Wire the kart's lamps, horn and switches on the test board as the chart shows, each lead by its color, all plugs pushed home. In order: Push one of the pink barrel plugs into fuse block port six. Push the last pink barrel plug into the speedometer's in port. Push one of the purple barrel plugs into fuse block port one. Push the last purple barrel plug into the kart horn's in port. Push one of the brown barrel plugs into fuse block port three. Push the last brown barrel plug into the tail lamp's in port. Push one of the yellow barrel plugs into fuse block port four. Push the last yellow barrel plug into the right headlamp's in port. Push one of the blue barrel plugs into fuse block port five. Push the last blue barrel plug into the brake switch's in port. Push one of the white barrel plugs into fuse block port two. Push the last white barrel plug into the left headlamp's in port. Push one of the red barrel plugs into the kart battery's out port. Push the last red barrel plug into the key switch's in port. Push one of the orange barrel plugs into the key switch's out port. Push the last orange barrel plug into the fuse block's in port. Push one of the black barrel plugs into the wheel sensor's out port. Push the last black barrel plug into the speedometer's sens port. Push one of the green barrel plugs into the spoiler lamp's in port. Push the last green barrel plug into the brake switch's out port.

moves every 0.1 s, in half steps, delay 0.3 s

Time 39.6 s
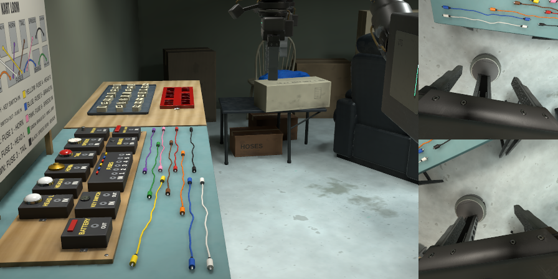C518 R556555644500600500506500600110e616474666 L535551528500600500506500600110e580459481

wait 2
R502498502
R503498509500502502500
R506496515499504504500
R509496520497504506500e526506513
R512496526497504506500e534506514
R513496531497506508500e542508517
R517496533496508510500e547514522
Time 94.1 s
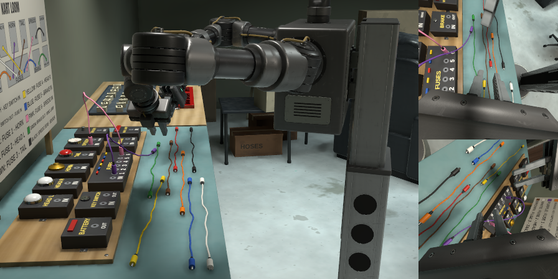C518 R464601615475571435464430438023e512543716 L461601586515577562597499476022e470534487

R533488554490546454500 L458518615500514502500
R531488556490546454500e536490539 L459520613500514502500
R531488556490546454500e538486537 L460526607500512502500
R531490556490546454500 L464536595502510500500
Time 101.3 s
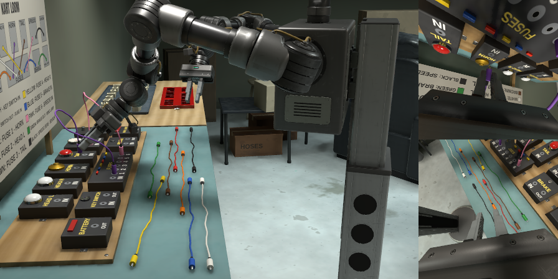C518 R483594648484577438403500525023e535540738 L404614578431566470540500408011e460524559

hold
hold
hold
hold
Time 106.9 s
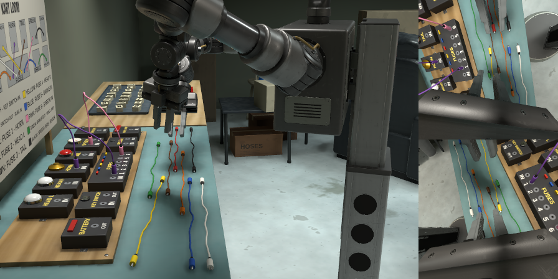C518 R473606581496577436400500506023e498546684 L469593559490595530592520467022e484512479

R491560446500496502500 L531500438541474472500
R494566461 L522500453532480479500
R496556473 L513500472518488487500
R497544483 L506500489507494493500
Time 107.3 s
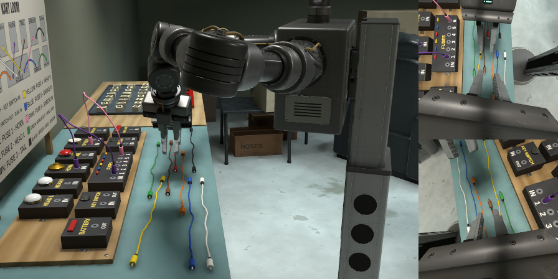C518 R471615566499577436400500502023e495553667 L475594544501582557599506490022e508540452

R497522491
R500510498500500500500 L500500502
hold
hold
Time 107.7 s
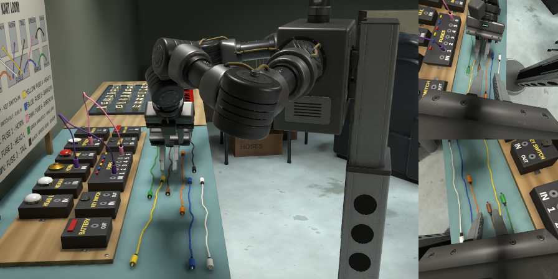C518 R470624561499577436400500501023e495559662 L477594541502577564600500496022e515549449

R500500500
hold
R500500502
hold
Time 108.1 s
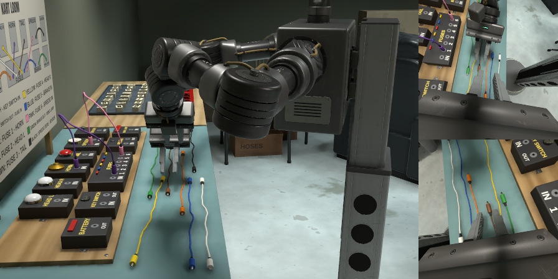C518 R470624561499577436400500501023e495559662 L477594541502577564600500496022e515549449

hold
R499506494500498500500
R498514486500496500500
R500526476498494500500
R499534471498492500500
R500538476
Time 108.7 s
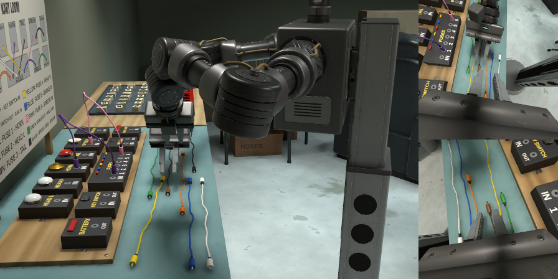C518 R470626560500577436400500500023e495559660 L477594541502577564600500496022e515549449

R498534486500496500500
R501526494
R500518498
R500510498
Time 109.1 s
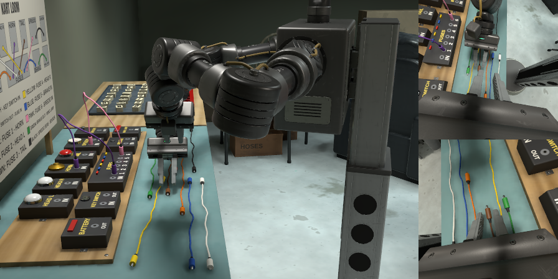C518 R470632556503576435400500496023e496564654 L477594541502577564600500496022e515549449

hold
R500500500
R502500500500500500477
hold
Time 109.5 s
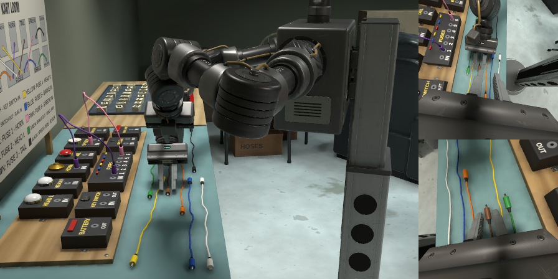C518 R470635555503576435400500496023e497565653 L477594541502577564600500496022e515549449

hold
hold
hold
R500498500
hold
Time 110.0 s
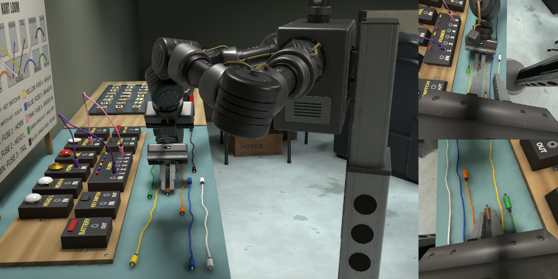C518 R470635555503576435400500496012e497565653 L477594541502577564600500496022e515549449

hold
hold
R500486500500498502500
R500470502499496506500
R499442504500492514500e490452512
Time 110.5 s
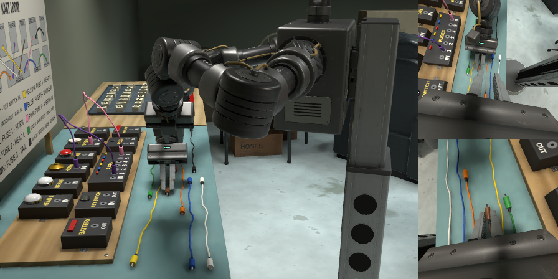C518 R470635555503576435400500496012e497565653 L477594541502577564600500496022e515549449

R501422506498486522500e488438520
R503412509499478530500e491430527
R504414515498472538500e494432536
R505424521500468547500e498432538
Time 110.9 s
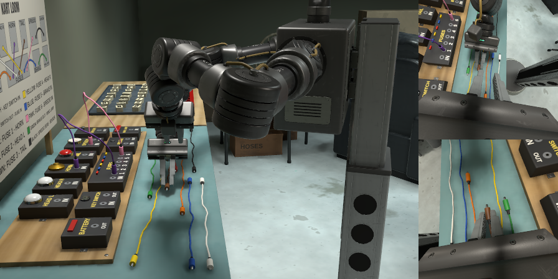C518 R470628555501576435400494492012e495558656 L477594541502577564600500496022e515549449

R504428525501466553500e501426541
R508434526503464555500e504430535
R508434526507464554500
R506434525509464554500
